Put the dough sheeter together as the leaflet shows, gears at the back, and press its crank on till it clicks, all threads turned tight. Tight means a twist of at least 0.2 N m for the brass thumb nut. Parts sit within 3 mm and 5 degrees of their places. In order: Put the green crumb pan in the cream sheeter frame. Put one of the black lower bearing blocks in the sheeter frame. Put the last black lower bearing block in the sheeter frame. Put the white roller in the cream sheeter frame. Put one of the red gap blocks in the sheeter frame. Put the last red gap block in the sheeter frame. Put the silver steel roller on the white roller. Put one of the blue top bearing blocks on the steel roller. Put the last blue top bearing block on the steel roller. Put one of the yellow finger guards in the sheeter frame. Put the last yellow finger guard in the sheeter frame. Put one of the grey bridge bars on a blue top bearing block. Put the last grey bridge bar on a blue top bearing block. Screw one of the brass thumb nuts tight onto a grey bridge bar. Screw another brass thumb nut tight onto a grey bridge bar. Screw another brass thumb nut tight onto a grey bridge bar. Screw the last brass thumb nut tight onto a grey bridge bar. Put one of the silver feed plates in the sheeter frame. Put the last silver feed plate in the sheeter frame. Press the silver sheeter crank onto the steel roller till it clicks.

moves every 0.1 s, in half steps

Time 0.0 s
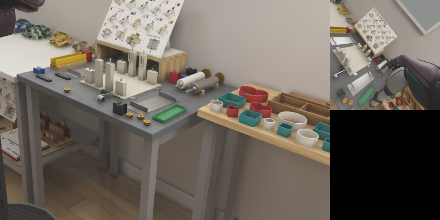C524 R483538576500600500535500594081t513490603i518589604m503590605r489590602l476588586e445513498

R499500504
B502496499
B506484498
B510472497
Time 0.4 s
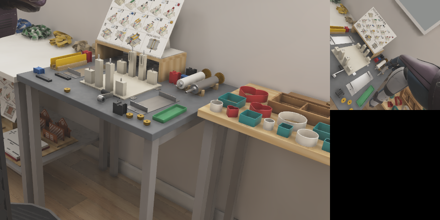C524 R486537576501600500535500594081t513490603i518589604m503590605r489590602l476588586e448513498

B513464496
R510504502 B513464496
B511471497
B505485498
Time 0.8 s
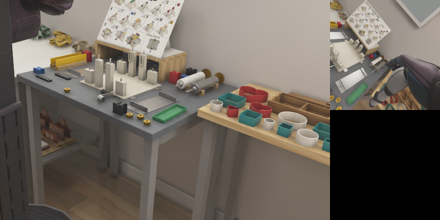C524 R504539574499600500536500593081t513490603i518589604m503590605r489590602l476588586e463513497

hold
hold
hold
hold
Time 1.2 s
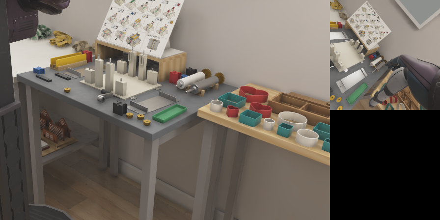C524 R502538574500600500536500593081t513490603i518589604m503590605r489590602l476588586e464513496

hold
hold
R495498502
hold
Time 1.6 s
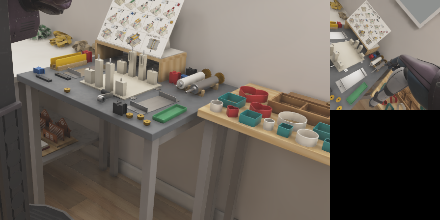C524 R502538574500600500536500593081t513490603i518589604m503590605r489590602l476588586e464513496

hold
hold
R502518505500492500500t500507501i500492501m500492500r500492500l500494503
R506536507500484500500t500504501i500497501m500499500r500494500l500496502
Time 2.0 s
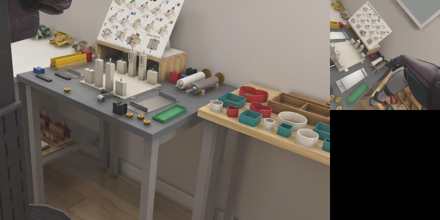C524 R503541574500600500533500595080t513493604i518585605m503586605r490586602l476585587e464514496

R512560509500474500500t500517503i500491502m500494500r500493500l500495503
R516578508500466500500t500506500i500495500m500495500r500495500l500500501
R517588511498462499500i500496500m500495500
R519590512498460499500i500499499m500495500l500497501
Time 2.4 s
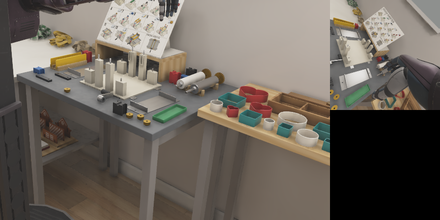C524 R506555575500600500512500599066t513502605i518579606m503581605r490580602l476583589e470523497

R517590511500460500500t500506500i500498500
R517588511500462500500t501520500i500490501m500493500
R517588511499462497500t500498500i500500499m500499500
R517588511499462497500i500502499m500501500l500502499
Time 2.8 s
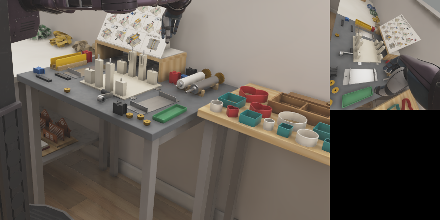C524 R511576577500600500480500598054t513509605i518575606m503576605r490579602l477577591e477531502

R518590509500460500500
R518590509500460500500t500495499
R517590511501462498500
R517588511499462497500
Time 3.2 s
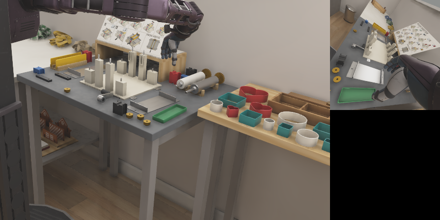C524 R515595579499600500453499588065t513500604i518578605m503579605r490579602l478577591e484537510

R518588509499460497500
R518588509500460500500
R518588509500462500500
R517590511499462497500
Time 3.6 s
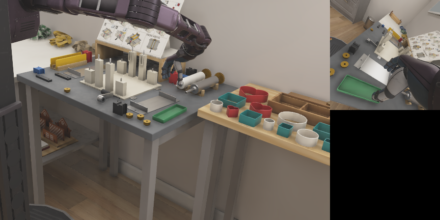C524 R519614581499600500430499572065t513500604i518578605m503579605r490579602l478577591e492543524

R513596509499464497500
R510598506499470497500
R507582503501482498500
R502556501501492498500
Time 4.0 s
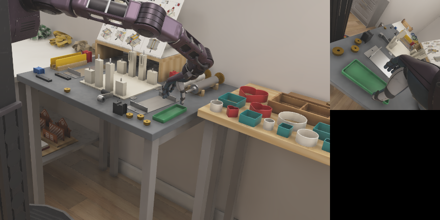C524 R521633582499600500418499558065t513500604i518578605m503579605r490579602l478577591e495553540

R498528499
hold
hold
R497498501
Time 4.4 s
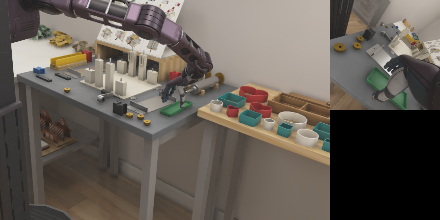C524 R521635582500600500418500557065t513500604i518578605m503579605r490579602l478577591e495555542

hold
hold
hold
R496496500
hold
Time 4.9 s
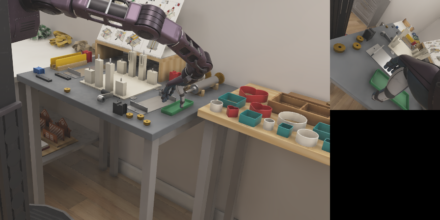C524 R521635582500600500418500557065t513500604i518578605m503579605r490579602l478577591e495554542

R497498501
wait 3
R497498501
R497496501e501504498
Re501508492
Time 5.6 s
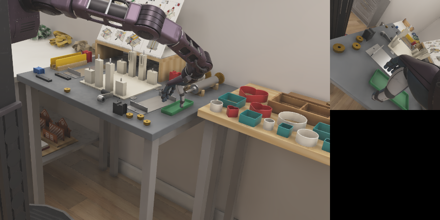C524 R521635582500600500418500558065t513500604i518578605m503579605r490579602l478577591e495555542

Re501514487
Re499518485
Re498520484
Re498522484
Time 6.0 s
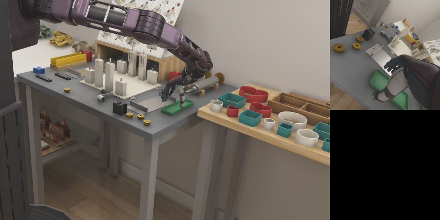C524 R521635582500600500418500557065t513500604i518578605m503579605r490579602l478577591e495558538

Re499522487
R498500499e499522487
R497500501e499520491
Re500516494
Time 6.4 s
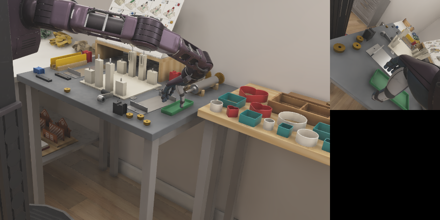C524 R521635582500600500418500557065t513500604i518578605m503579605r490579602l478577591e495562535

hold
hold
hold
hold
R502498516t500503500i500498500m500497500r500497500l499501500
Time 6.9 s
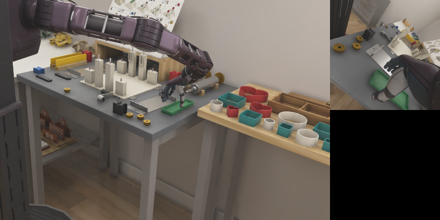C524 R521635582500600500418500557065t513500604i518578605m503579605r490579602l478577591e495563535

R508494535t500507501i500496501m500499500
R516488558t500502500i500498500m500497500
R520488570
R514502557m500499500
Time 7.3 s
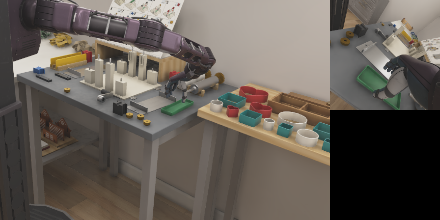C524 R525633592500600500418500557059t513504604i518575605m503576605r490577602l477578591e496565545

R509514533500502500500
R502512511
hold
hold
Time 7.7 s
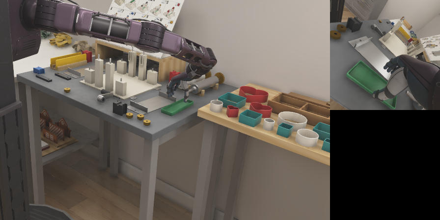C524 R526635597499600500419499558060t513503604i518576605m503576605r490577602l477578591e496568551

hold
hold
R498520499
R498538499
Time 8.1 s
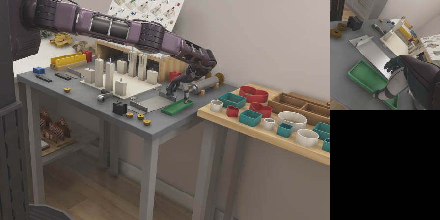C524 R526638596500600500419500558060t513503604i518576605m503576605r490577602l477578591e496569551

R497546501499498497500
R497540501
R496524500
R496508499
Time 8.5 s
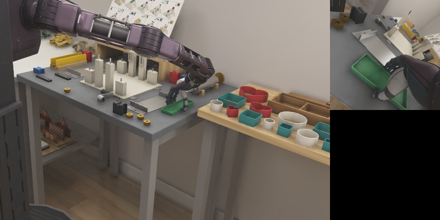C524 R526645597500600500418501557060t513503604i518576605m504575605r490577602l477578591e495573555

hold
R498500499500500500500
hold
hold
Rt500506500i500494500m500495500r500495500l500495501
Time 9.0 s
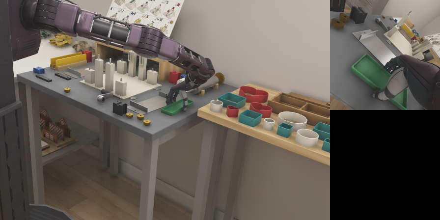C524 R526645596500600500418500558060t513503604i518576605m503576605r490577602l477578591e495573555

hold
Rt500506500i500494500r500495500l500494501
Rt500505500i500494500m500495500r500495500l500495500
Rt500500501i500499500m500495500r500495500
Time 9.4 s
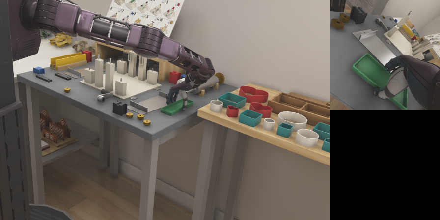C524 R526645596500600500418500557051t513508604i518570605m503572605r490571602l477571592e495573555

Rm500495500r500495500l500496500
Rm500495500r500500499l500496500
Rt500499499m500501500r500500499l500498500
Rt500507499i500496500m500499500r500499500
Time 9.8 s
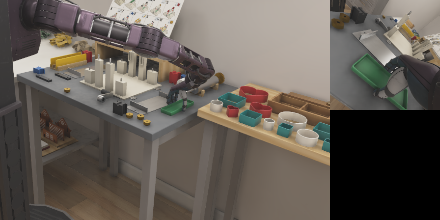C524 R526645596500600500418500557051t513506605i518570605m503568605r490568602l477566592e495573555

Rt500514499i500493500m500498500
Rt501519498i500490499m500496499r500498500
Rm500495499r500497500
R497488501t501519498i500488499m500493499l500497500
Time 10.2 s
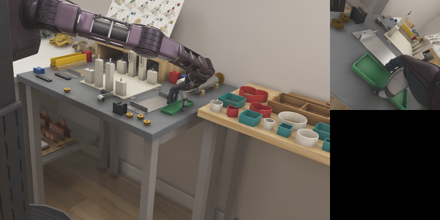C524 R526645596500600500418500557047t513508604i518568605m503568605r489568602l477566592e495573555

R496468500
R492440505m500493499
R483416511t500519497
R470404523
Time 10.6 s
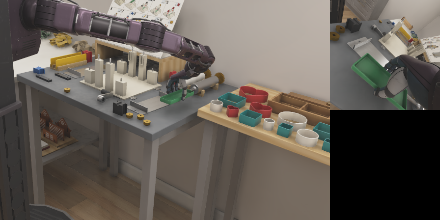C524 R524631598501600500418501557047t513508605i518568605m503567605r489567602l477564592e496567549

R456406537
R445420549
R433436558499502502500e503478493
R426450564e500482504
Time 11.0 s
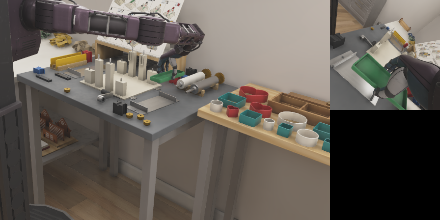C524 R512616609501600499419501558047t513508604i518568605m503567605r489567602l477564592e496561544

R422458569
R420462570502502501500
R418464569
R418464567
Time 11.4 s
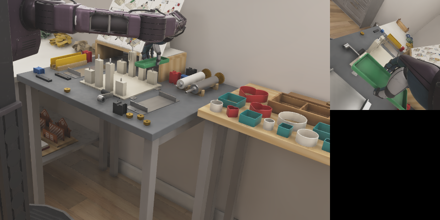C524 R495608623501600499419501559047t513508604i518568605m503567605r489567602l477564592e497559548

R420466570t499519497r500497500
R420464570e501488552
R420466570
R420468568500502500500
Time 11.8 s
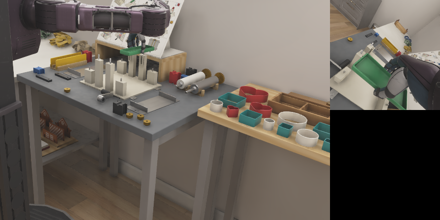C524 R479601638501600499419501559047t513508604i518567605m503567605r489567602l477563592e497557559

R418470569e489484567
R427494562e489492562
R441534548e489510551
R463566529e492522531
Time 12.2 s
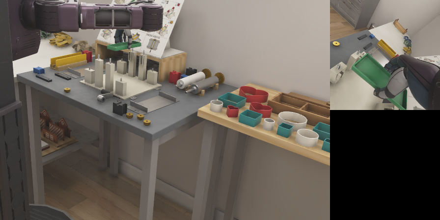C524 R465604650501600499420501560047t513508604i518567605m503567605r489567602l477563592e494556572

R483576511e496526516
R496574500
R499570497
R498566499
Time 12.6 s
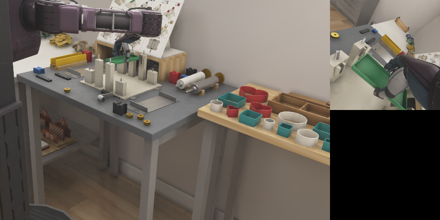C524 R464619651500600499420501560047t513508604i518567605m503567605r489567602l477563592e494562575

R498566499
R498566499
R499566497
R498560499
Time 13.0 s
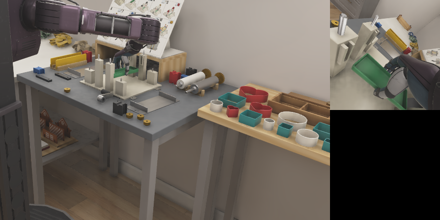C524 R464633651500600499420501560047t513508604i518567605m503567605r489567602l477563592e492569577

R498552499
R498534499e495510507
R496514499
hold
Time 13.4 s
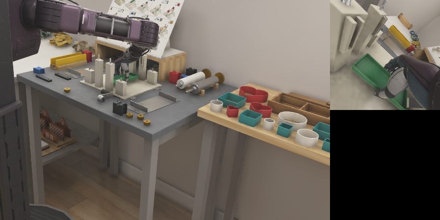C524 R464640651500600499420501560047t513508604i518567605m503567605r489567602l477563592e491572578

hold
hold
R496506500502498501500
R493514502506496500500
R495516502
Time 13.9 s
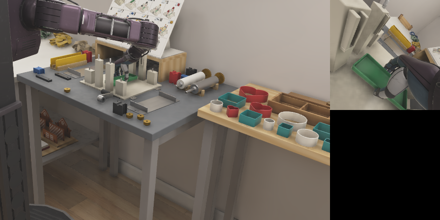C524 R464641651500600502419499559047t513508604i518567605m503567605r489567602l477563592e491573578

R496512499
hold
R498500499
R498500499
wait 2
Rt500510500i499495500m500497500r500498500
Rt501500500i500500501m500499500r500499500
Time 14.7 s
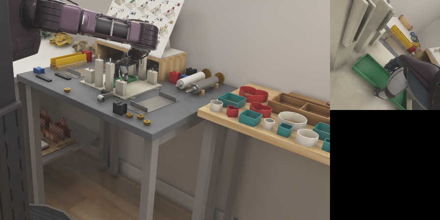C524 R463643651500600502419499558047t512508604i518567605m503567605r489567602l477563592e491574578

Rt500498500i500502500m500502500r500502500l500502500
Rt500496500i500504500m500504500r500505500l500505500
Rt500492500i500511499m500510500r500511500l500512499
Rt500493500i500512499l500514498
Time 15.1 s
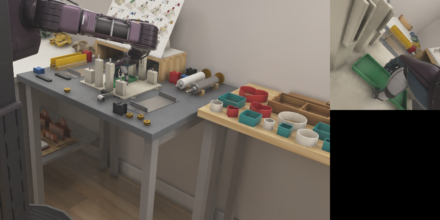C524 R463643651500600502419499558061t513501604i518574606m503574605r489575603l476572592e491574578

Rt500497500i500510499
Rt500501500i500502500
Ri500498500
Rt500502500l501500500
Rt500502500
hold
Rt500502500
R498496499t500507500i500494500m500495500r500496500l500494502
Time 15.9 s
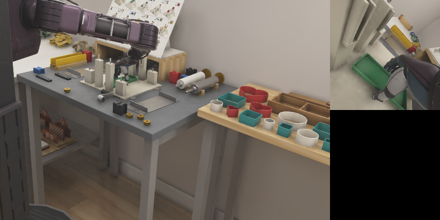C524 R463643651500600502419499558064t513501604i518578605m503578605r489578602l477579590e491574578

R498482499
R498462499i500494500m500495500r500496500
R498436499t500504500m500499500r500496500
R496416499t500511500i500494501m500497500
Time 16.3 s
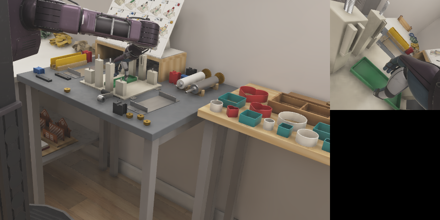C524 R464636651500600502419499558052t513508604i518571605m503573605r489574602l477573592e492571577

R497404501t499500500i500499500m500498500
R497398501t500498500i500501500e508452490
R498398499e506454490
R496402499e505458493
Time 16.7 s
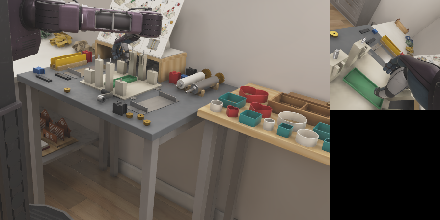C524 R464615651500600503419499558049t513509604i518570605m503571605r489572602l477573592e494561574

R496426499
R498450499
R500472500
hold
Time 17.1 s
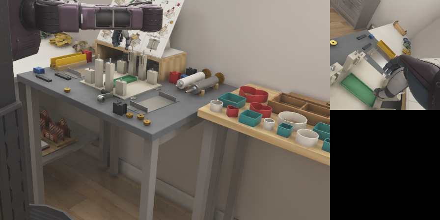C524 R464603651500600502419499558050t513508604i518571605m503571605r489572602l477573592e494557574

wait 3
R496500499
hold
R496500499
hold
hold
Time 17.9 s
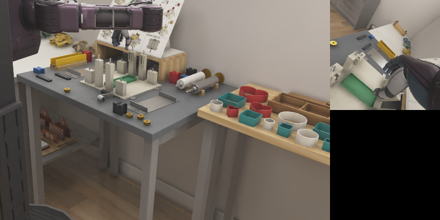C524 R463603651500600502419499558050t513508604i518571605m503571605r489572602l477573592e494557574

B500501499
B498506490
B495515473
B493524456
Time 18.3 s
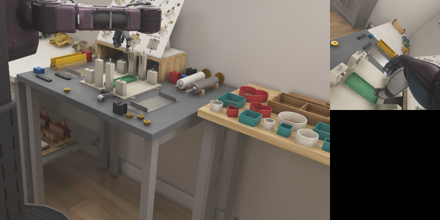C524 R465604646500600502422499563050t513508604i518571605m503571605r489572602l477573592e492557569

B492531445
B491533441
B491533442
B492528450
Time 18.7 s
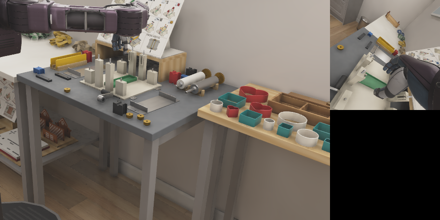C524 R465603631501600502434499575050t513508604i518571605m503571605r489572602l477573592e479557551

B495519466
B498509484
hold
hold
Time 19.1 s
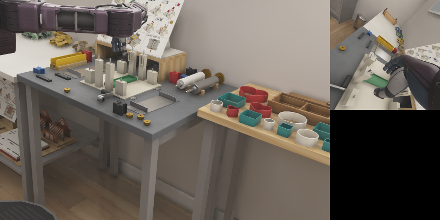C524 R465603628501600502438499578050t513508604i518571605m503571605r489572602l477573592e473557545

hold
hold
R495500492500506500500
R499504480500516500500
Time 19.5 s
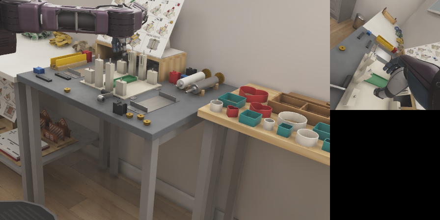C524 R465603627501600502440499580050t513508604i518571605m503571605r489572602l477573592e473557544

R503506465500526500500
R502506456500532500500
R502508449500536500500
R502510449500536500500
